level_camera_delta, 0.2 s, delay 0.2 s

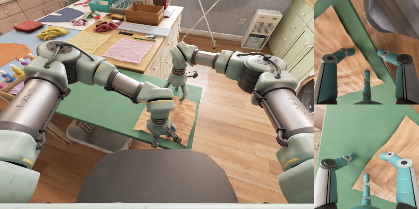R 97 538 495, 0 100 -1, -32 -1 -95, 67, tips 0 -38 146, 37 21 147, -38 21 146. L 9 537 250, 0 100 0, -32 1 -95, 68, tips 0 38 147, 35 -20 147, -42 -23 147. Base. Head 0 52. Camera 553, 0 79 62, 100 0 0

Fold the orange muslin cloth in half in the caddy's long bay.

R506502495501500500470t500515500i491495500m515492500 L509502500499500500482t500486500i487508500m499498500 B500500500
